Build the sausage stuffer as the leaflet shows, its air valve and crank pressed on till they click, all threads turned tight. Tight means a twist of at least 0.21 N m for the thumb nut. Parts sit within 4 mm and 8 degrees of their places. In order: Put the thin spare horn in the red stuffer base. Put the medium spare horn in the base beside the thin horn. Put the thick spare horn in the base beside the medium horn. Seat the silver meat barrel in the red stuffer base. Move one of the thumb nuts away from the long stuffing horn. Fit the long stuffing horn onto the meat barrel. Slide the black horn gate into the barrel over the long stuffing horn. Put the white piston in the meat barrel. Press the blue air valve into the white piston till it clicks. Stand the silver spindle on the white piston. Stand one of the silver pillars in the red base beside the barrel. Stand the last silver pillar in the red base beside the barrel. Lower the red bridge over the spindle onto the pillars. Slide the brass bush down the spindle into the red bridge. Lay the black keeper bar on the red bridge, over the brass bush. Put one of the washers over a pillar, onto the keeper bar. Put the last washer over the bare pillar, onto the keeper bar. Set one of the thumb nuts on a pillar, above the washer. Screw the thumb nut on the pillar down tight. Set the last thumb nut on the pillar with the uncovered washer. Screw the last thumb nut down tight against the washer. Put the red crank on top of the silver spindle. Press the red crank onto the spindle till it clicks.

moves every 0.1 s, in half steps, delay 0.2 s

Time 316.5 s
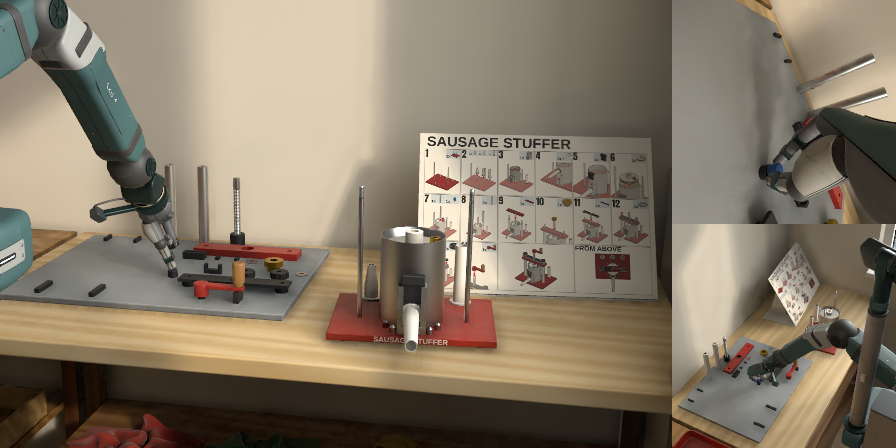C515 R425628663530595503491500600000t514537624i518559625m506543572e397514574

R500500500m500500497
R500496500
R500478500t508533483m500500497
R503456497
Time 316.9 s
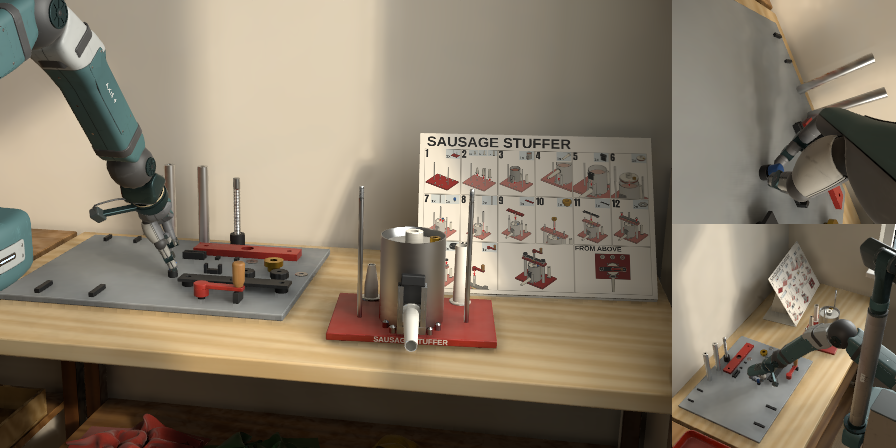C515 R425628663530595502491500600000t513537624i516559625m506544568e397514574

R512436481500502500500
R524426463500506500500m500500497
R539432443500510500500
R548446425500512500500
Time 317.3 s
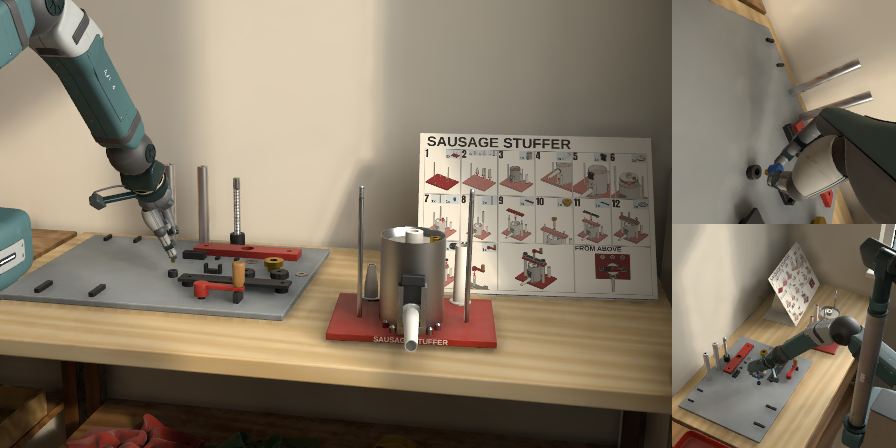C515 R426620662531595503492500600000t514537624i516559625m507544566e396508571

R552456413498514499500i507468483m500501499
R551458411498514499500
R549458410498514499500
R546458412500514500500
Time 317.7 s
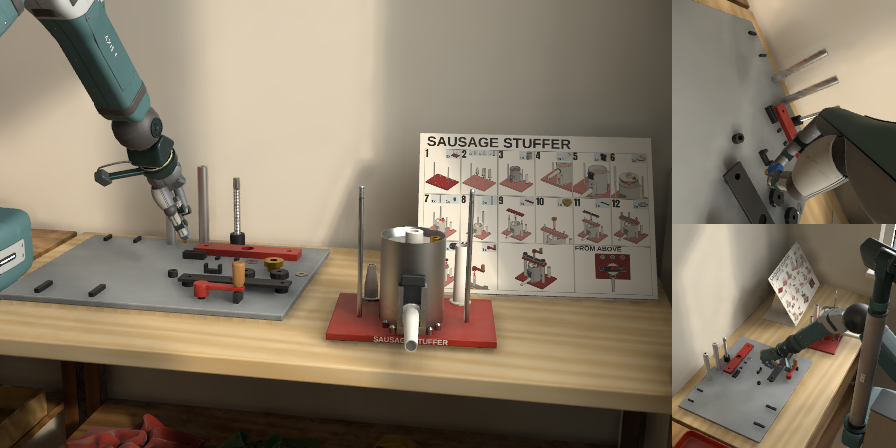C515 R434608648531595501499499600000t514537624i516559625m507544563e399494561

R536466423498512499500
R526474443497510501500
R516486469
R508496488
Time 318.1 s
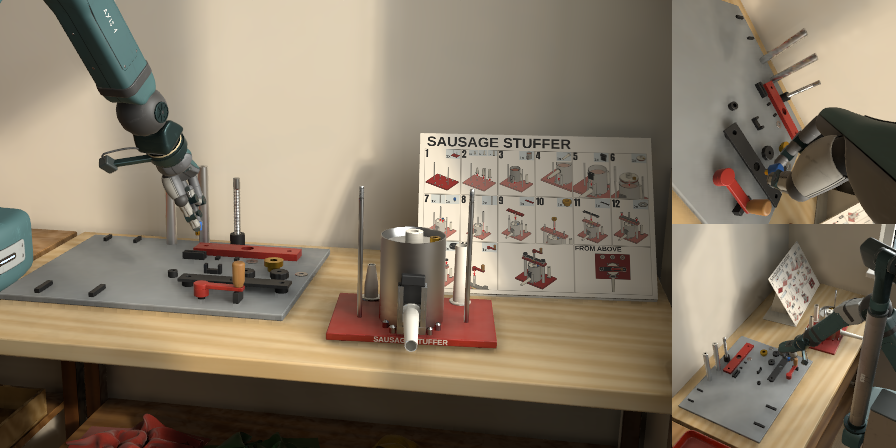C515 R442600631531595498509499600000t514537624i516559625m507545563e400484550

hold
hold
hold
hold
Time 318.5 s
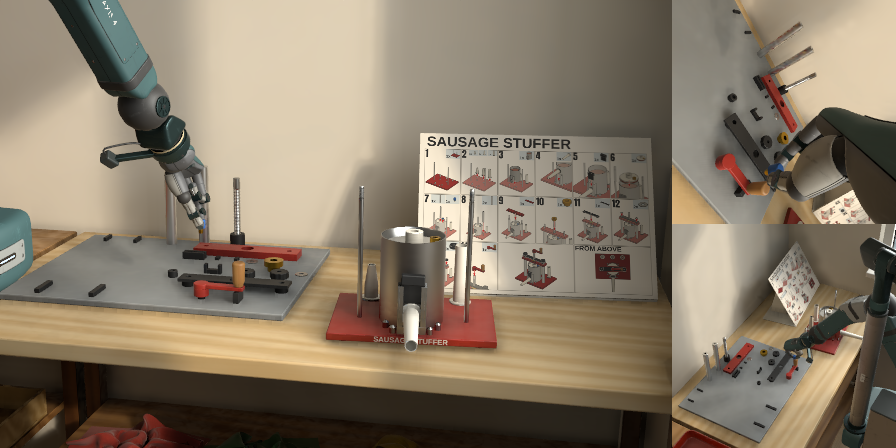C515 R444598627530595496511500599000t514537624i516559625m507545563e400482548

Rt508533483 B500500504
B500500517
B500500535
R497500501 B500500552
B500500563
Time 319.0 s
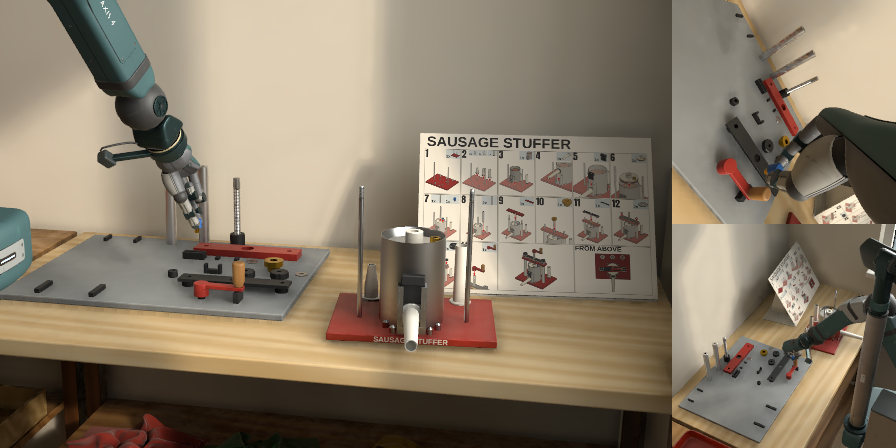C515 R440598630530595497508500600000t516537624i516559625m507545563e399482548

R497498501 B500500570
B500500569
B500500563
R501500498 B500500550
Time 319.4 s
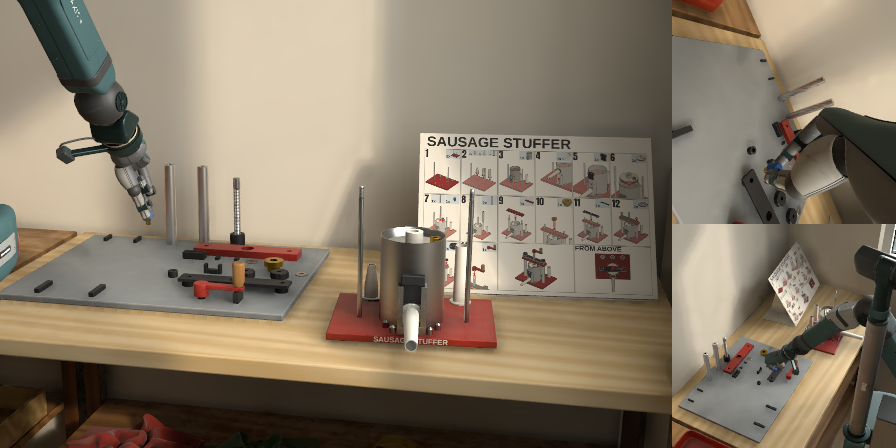C515 R416598642530595503490500600000t518537624i516559625m507545563e391482554

B500500534
R503500499 B500500515
R504500499t502533484 B505500502
B513500496
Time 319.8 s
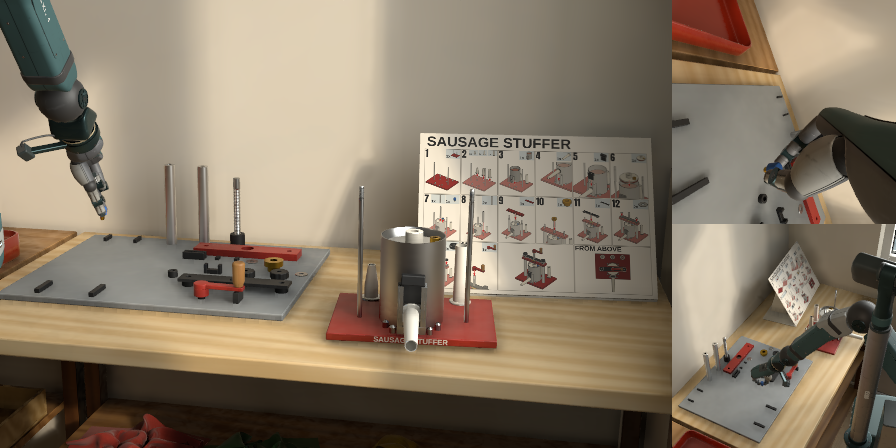C515 R398598648530595507477500597000t518537624i516559625m507545563e383482558

B523500495
B533500494
R500500500 B542500493
B550500491
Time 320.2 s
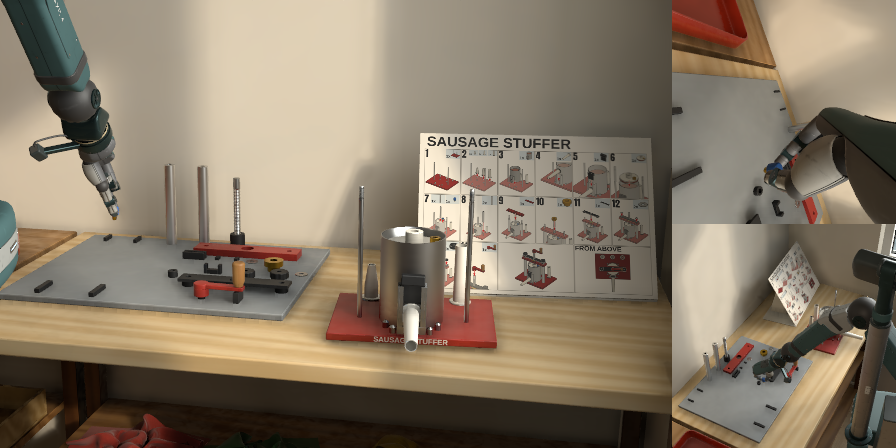C515 R405598648530595506478500598000t518536624i516559625m507545563e388482559

B557499490
B564499489
B569499490
B571499490
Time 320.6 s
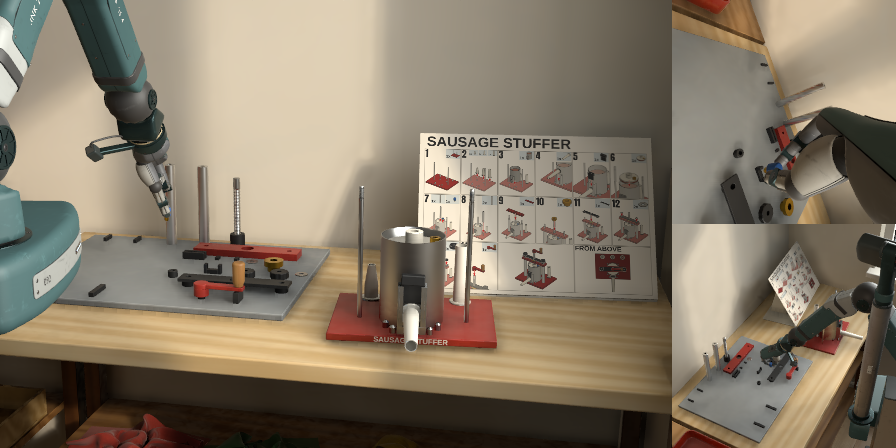C515 R430598648530595506481500598000t518536624i516559625m507545563e409482559

B573499488
B574499488
Rt501533483i507467482 B573499489
B571499489
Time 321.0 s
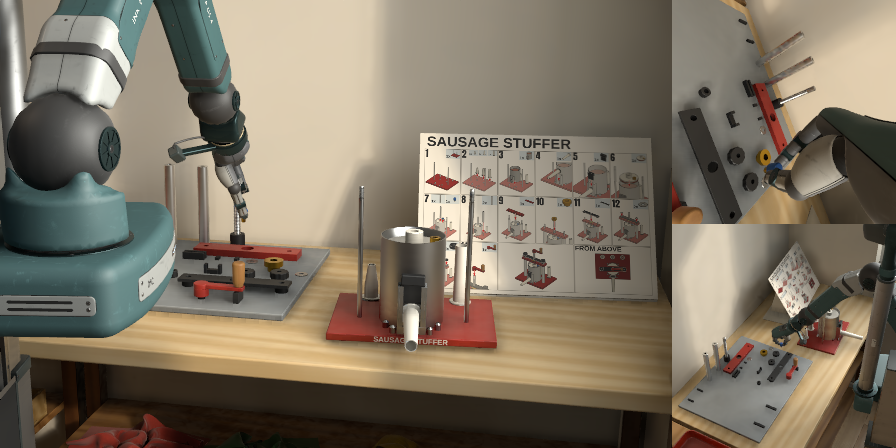C515 R464598647530595505484500599000t518536624i516559625m507545563e439482559

B567499490
B561500491
B555500492
B548500492
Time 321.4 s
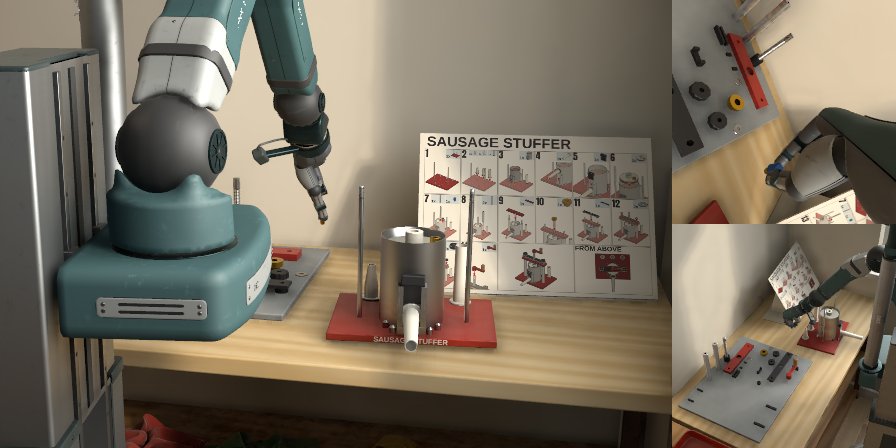C515 R494598645530595504487500599000t516537624i516559625m507545563e470482557

B541500492
B531500494
B522500496
B511500498
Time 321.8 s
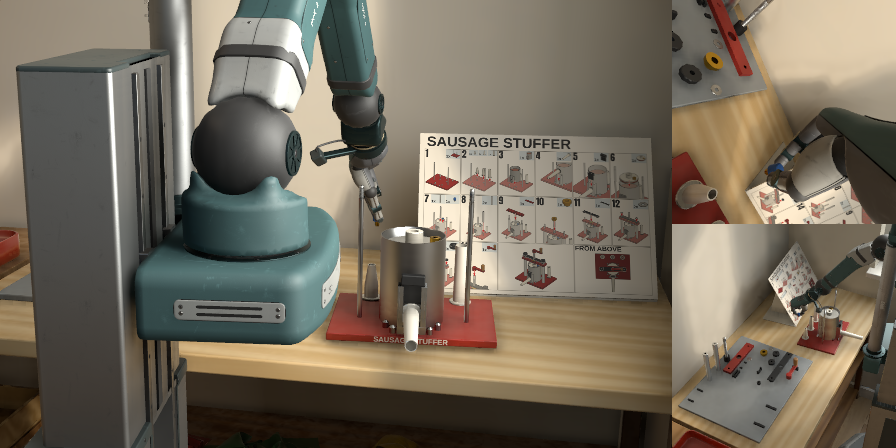C515 R519598643530595503489500599000t514537624i516559625m507545563e491482556

hold
hold
hold
Rt507533484
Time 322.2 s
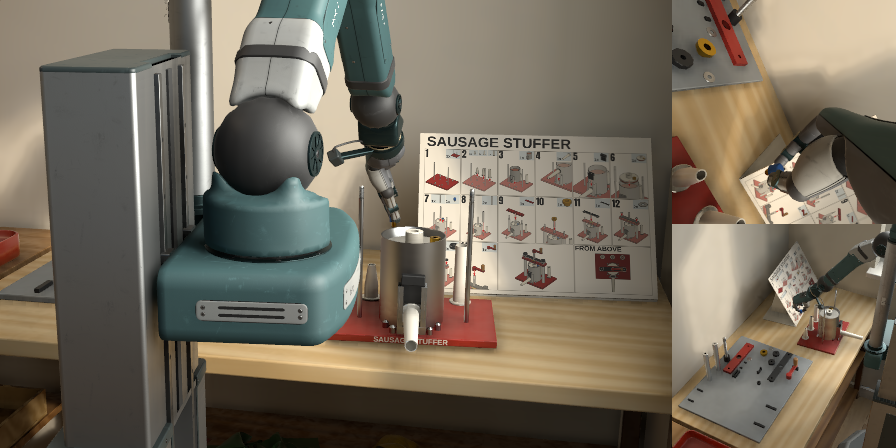C515 R523598642530595503490500599000t514537624i516559625m507545563e498482555

hold
hold
R501498496
R513488479500504500500
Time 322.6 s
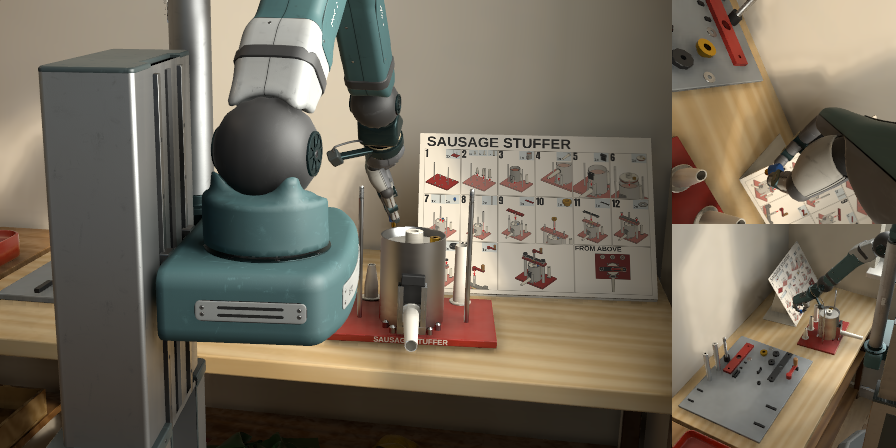C515 R523598642530595503490500599000t514537624i516559625m507545563e498482555

R526476456500508500500
R538464432500512500500
R545456416500514500500
R545452407500516500500
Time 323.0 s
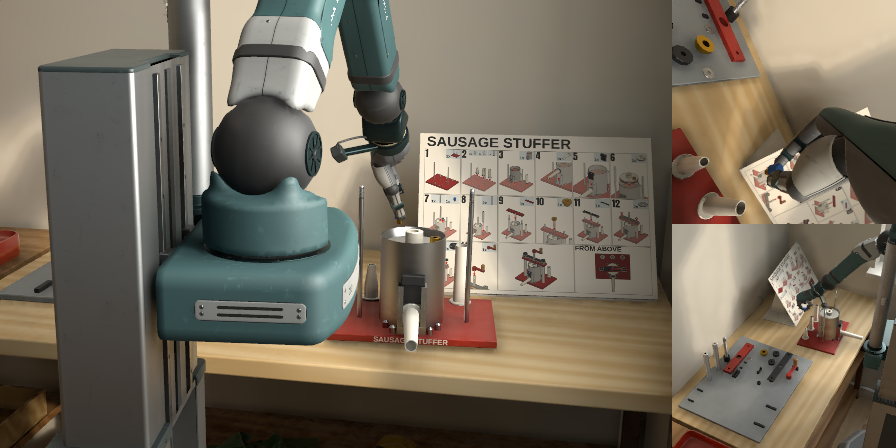C515 R527595636530595502493500600000t514537624i516559625m507545563e498479552

R542452404500516500500
R540464404498516499500
R534484410498516499500
R525514439
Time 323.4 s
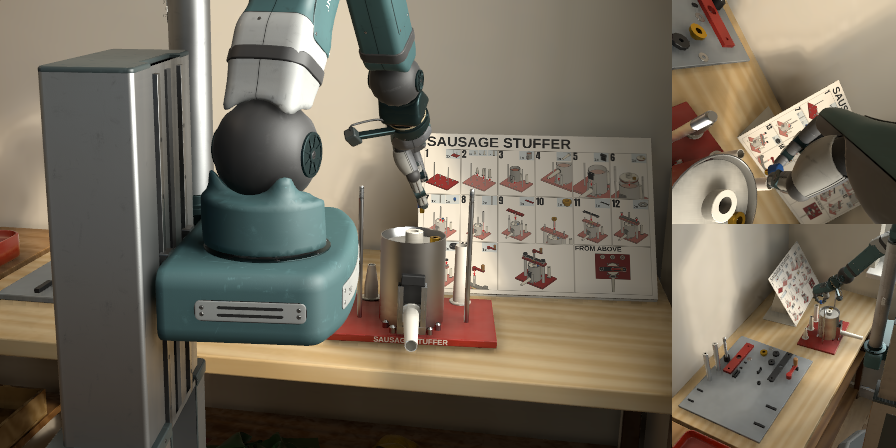C515 R534587620531595500503499600000t514537624i516559625m507545563e497470537

R513538471
R507534492
R504514499
hold
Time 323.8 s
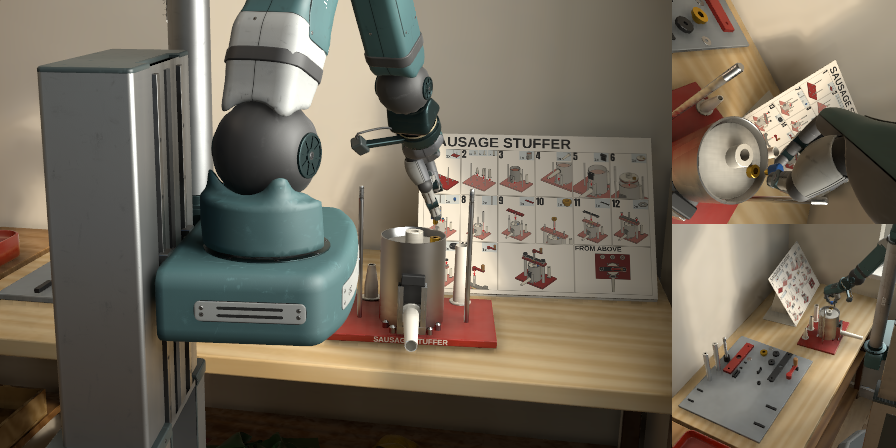C515 R538589607531595497510500600000t514537624i516559625m507545563e497468531

hold
R500500500
hold
R500500500
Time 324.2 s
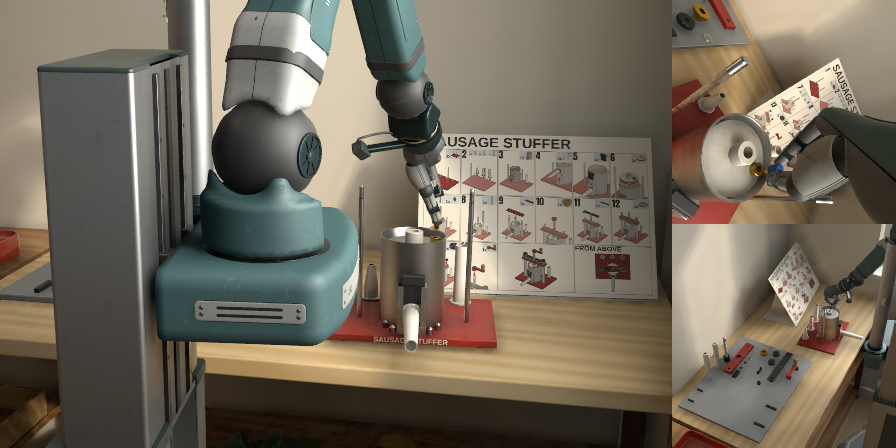C515 R538590607531595497510500600000t514537624i516559625m507545563e498469532

Rt508533484
R502502501
hold
hold
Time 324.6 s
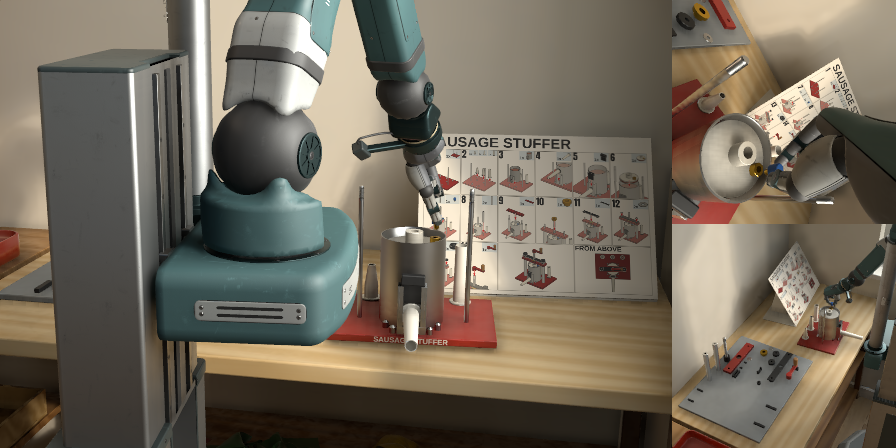C515 R538590607531595497510500600000t514536624i516559625m507545563e498469532

hold
R499508502
R498518506
R498522506t502533483
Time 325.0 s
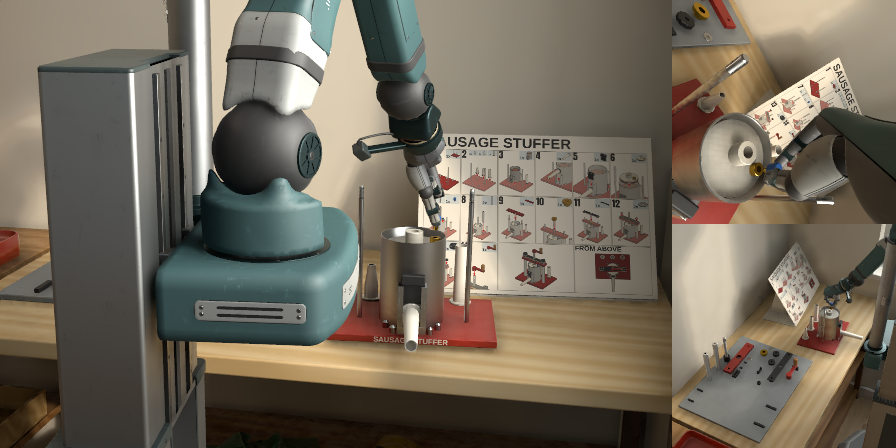C515 R539590608531595497510500600000t518536624i516559625m507545563e498469533

R499518502
hold
R498504499
hold
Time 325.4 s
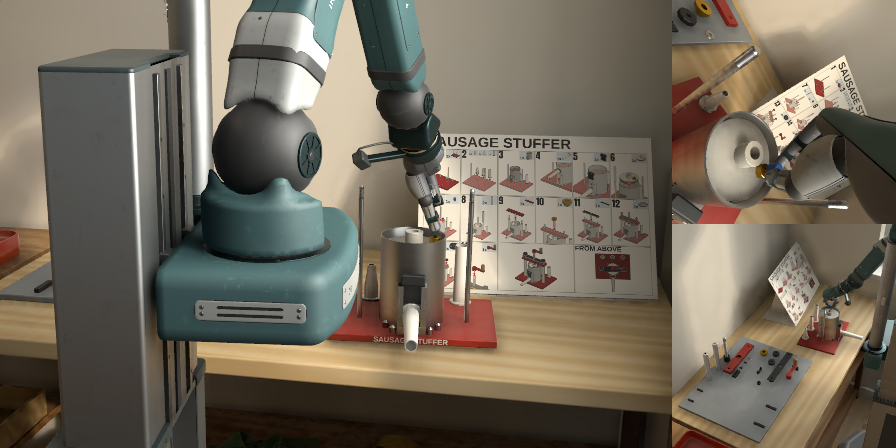C515 R539594608531595497509500600000t518536624i516559625m507545563e500470536

hold
R499506497
R499508497
R499508497
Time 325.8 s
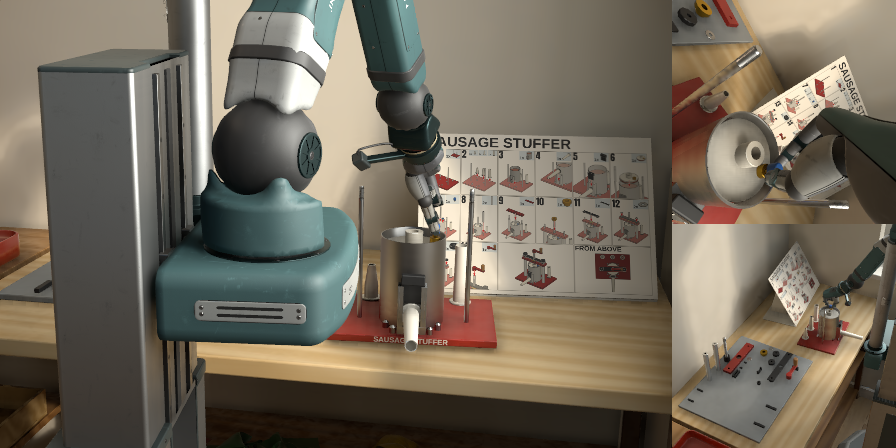C515 R538594608531595497509500600000t517536624i516559625m507545563e500471536

hold
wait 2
Rt502532484
hold
hold
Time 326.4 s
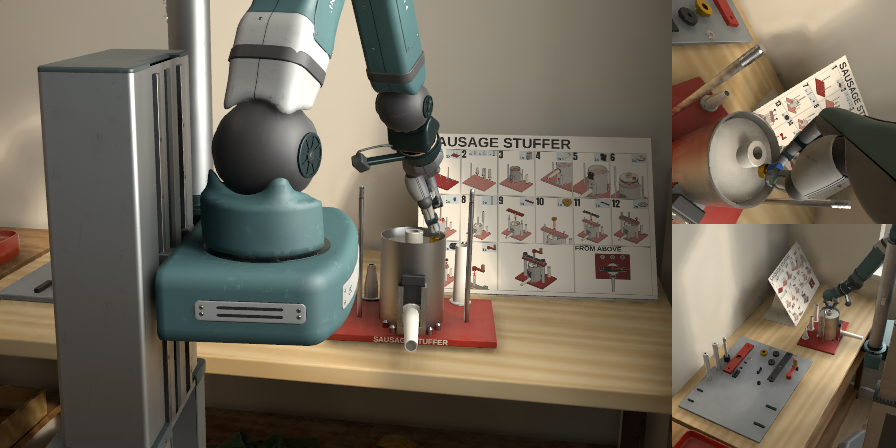C515 R538594608531595497509500600000t517537624i516559625m507545563e500471536

hold
hold
R501510498
R501518498
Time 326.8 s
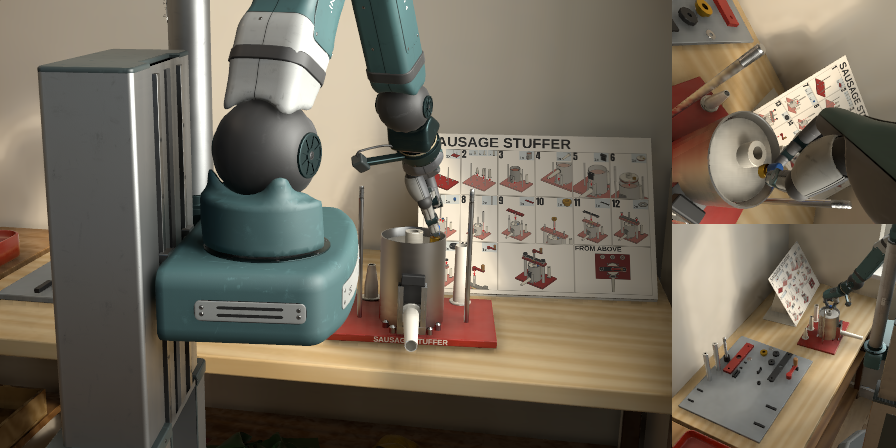C515 R538595608531595497509500600000t517537624i516559625m507545563e500471536

R499522497
R499524497
R501518498
Rt505534483i507468483
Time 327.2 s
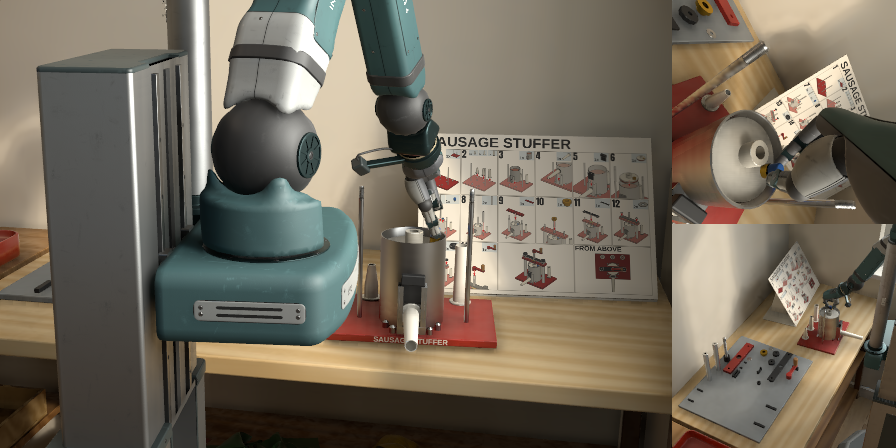C515 R538596608531595498509500600000t515537624i516559625m507545563e501472538

hold
hold
R501502498
R501488498
R500476500
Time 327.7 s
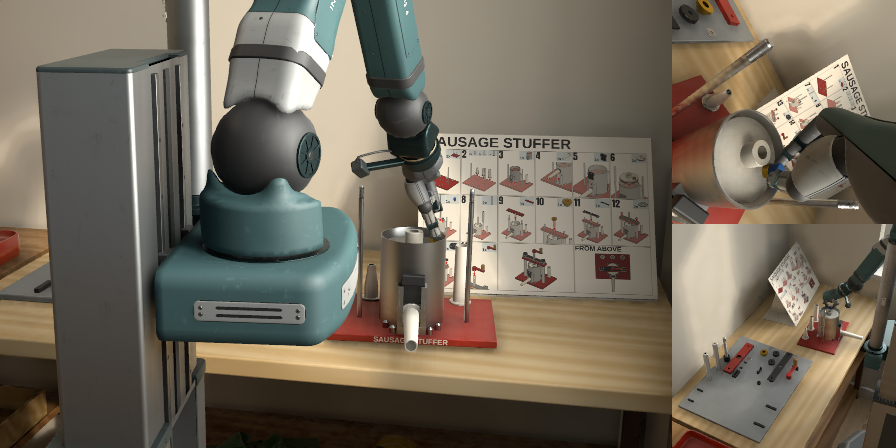C515 R538596608531595498509499600000t515537624i516559625m507545563e501472538

R500468500
R500476500
hold
hold
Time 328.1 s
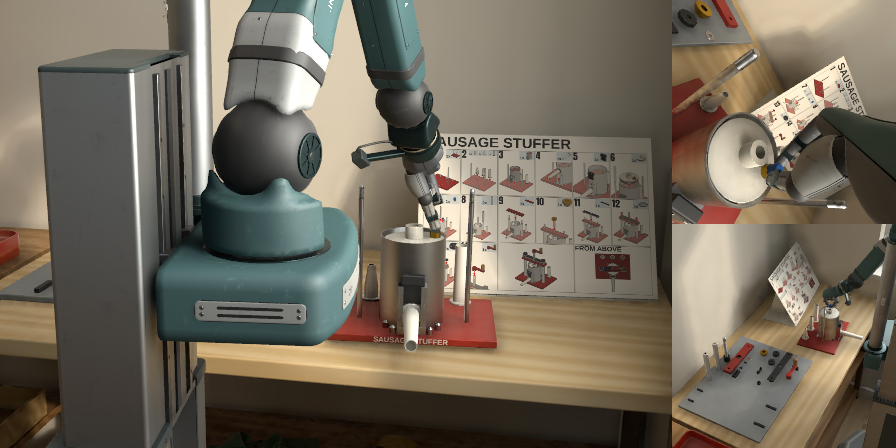C515 R538592608531595497509500600000t515536624i516559625m507545563e499470535

R500498500
R500500500
R500506500
R500514500
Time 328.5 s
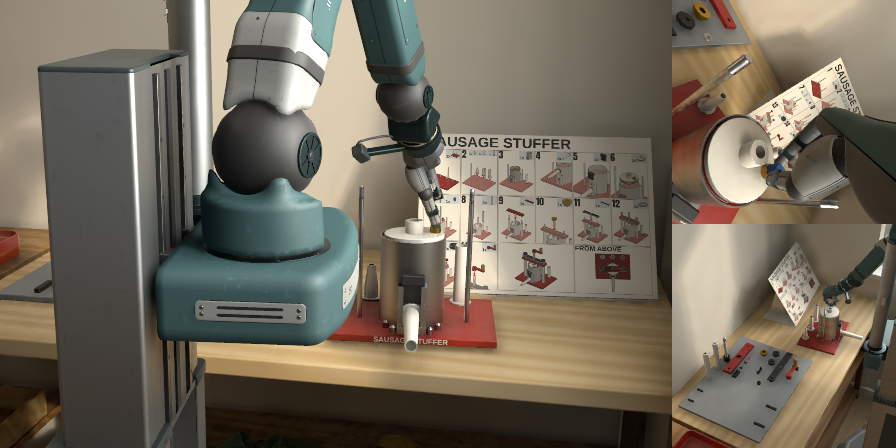C515 R538591608531595497509500600000t515536624i516559625m507545563e499469534

R500518500
R500518500
R501514496
R502510494500502500500
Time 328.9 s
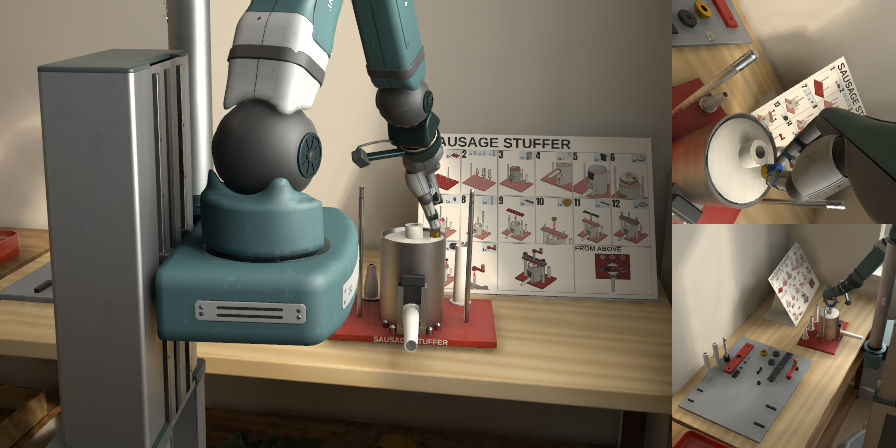C515 R538593608531595497509500600000t515536624i516559625m507545563e500470535

R502506492
R502504492
hold
hold
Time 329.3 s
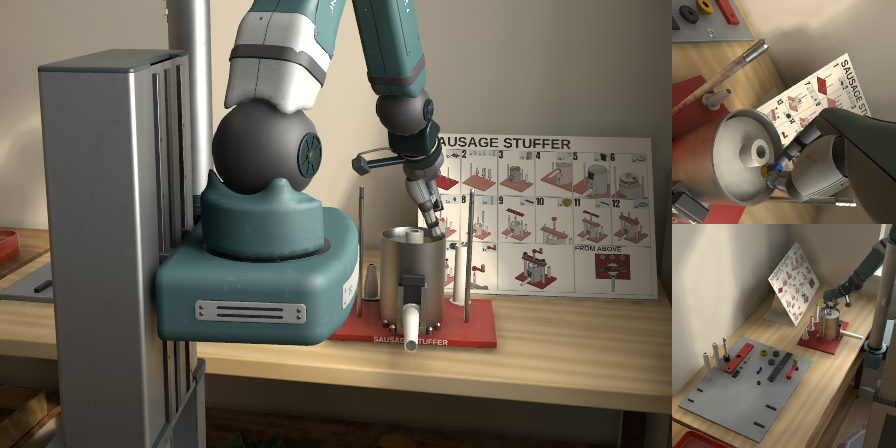C515 R539596608530595497510500599000t516536624i516559625m507545563e501471537

R500502494
R500502492
R500502492
hold
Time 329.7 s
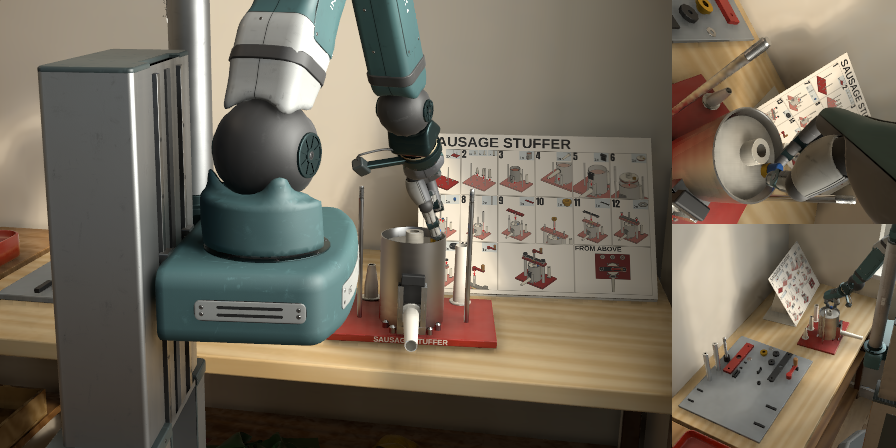C515 R539596607531595497510500599000t516537624i516559625m507545563e500471537

Rt503533483i507467482
hold
Rt501526489i505474488
Rt500509497i501491497
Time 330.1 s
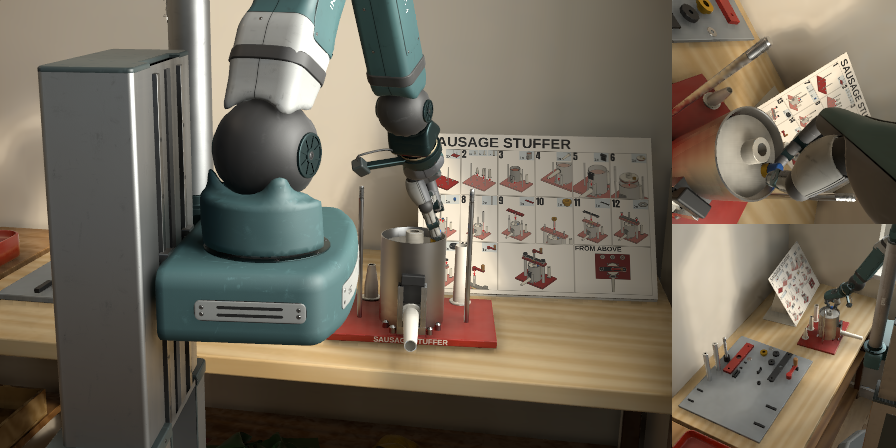C515 R539596607531595497510500599000t516537624i516559625m507545563e500471536

Rt500499500i500501500
Rt500497500i500503500
Rt500495500i500504500
Rt500488500i500508500m500499505
Rt500491500i500509499m500499504
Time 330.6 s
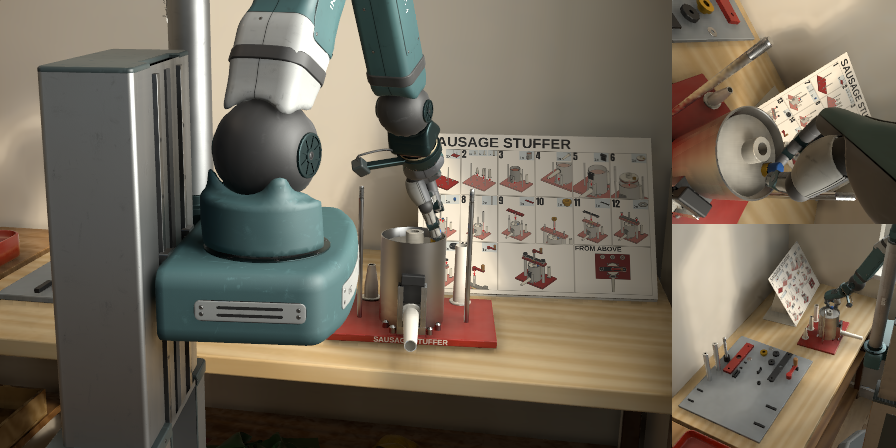C515 R539596606531595497510500599003t516535624i515562626m507545563e500471536

Rt499493500i500504500m500499508
Rt498495501i499500500m500500506
Rt497495501m500500506
Ri500498500m500500502
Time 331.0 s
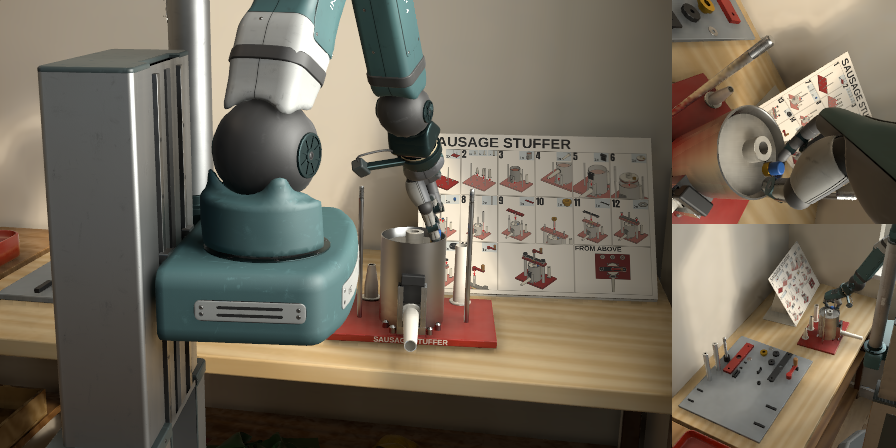C515 R539596606531595497510500599014t517528624i515570625m507544567e501471536

Rt496494501m499500502
hold
Rt496494501
Rt495493501m500500501
hold
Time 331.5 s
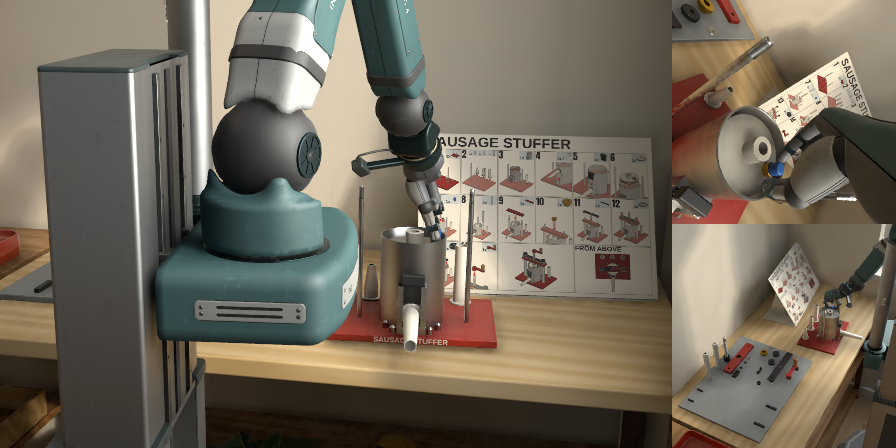C515 R539596606531595497510500599014t517527624i515569625m506543573e500471536

hold
Rt495494500
R501496498
R501478498501502503500
R502458501503506503500
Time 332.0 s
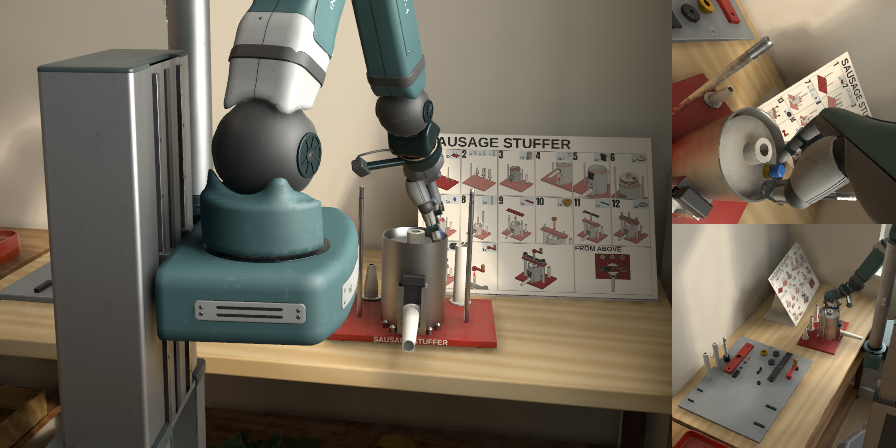C515 R539596606531595497510500599015t516526625i515569625m506543574e500471536

R509450519505514510500t499499500
R517456545508520515500t503503500
R528476573509522518500t503504500
R533500590509522518500
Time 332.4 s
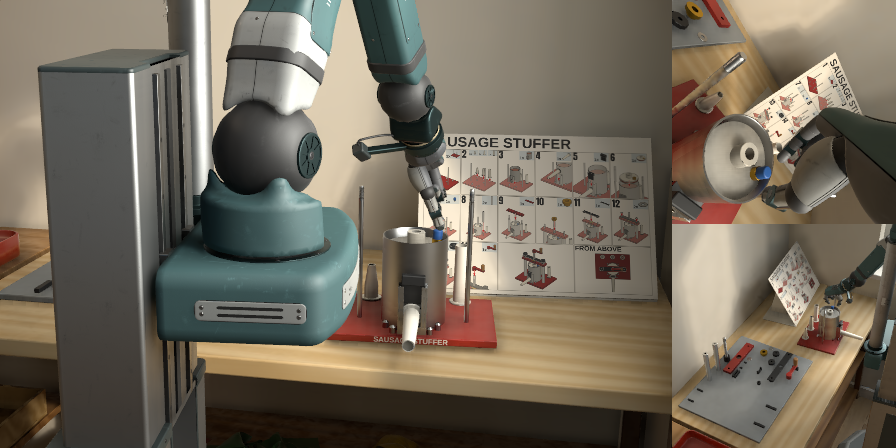C515 R539591607529596497513499599020t512521624i515568625m506543574e498469532

R534512599509522518500t501502500
R533516602511522518500
R530514599512520516500
R527514594512520516500
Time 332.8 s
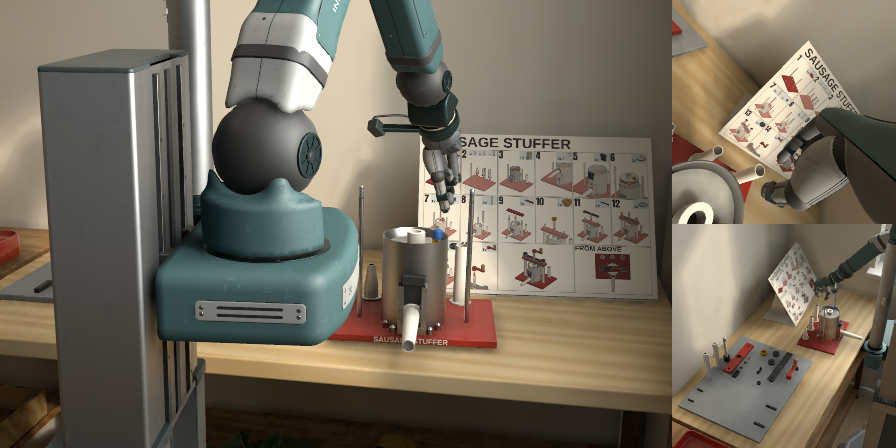C515 R544587622516599499529496596017t514524625i515568625m506543574e503474541

R520512577509516513500
R513508559508512509500
R507504531505506504500
hold
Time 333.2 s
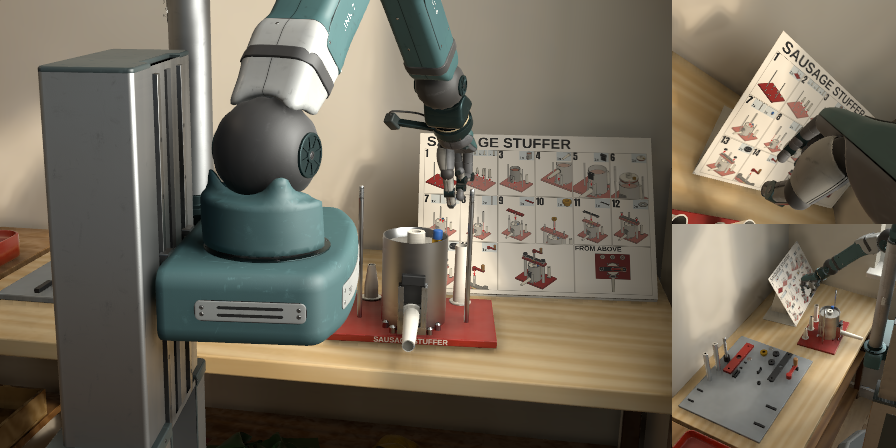C515 R550591643503600505544494589016t515525625i515568625m506543574e508483553

hold
hold
hold
hold
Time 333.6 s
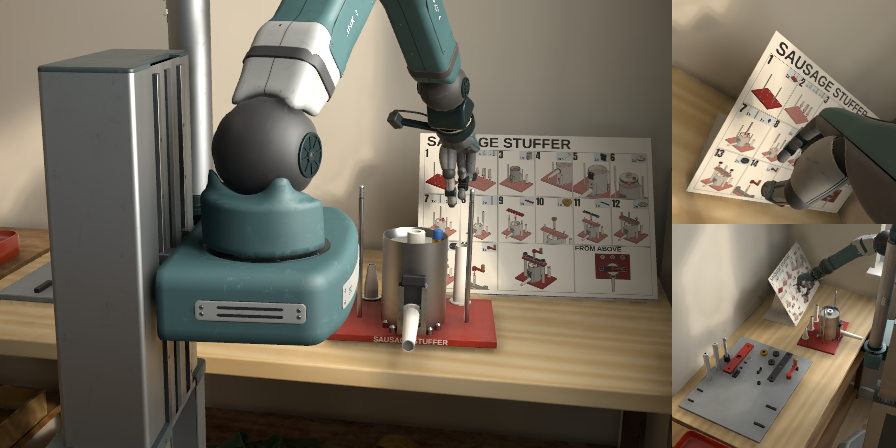C515 R551591647502600507547493588016t515525625i515568625m506543574e509486555

Rt500497500i500505501m500500504
Rt500485502i500516502m499504521
Rt500473501i503528501m498526543
Rt500468498i507530498m498550546
Rt501476497i506521497m500558529
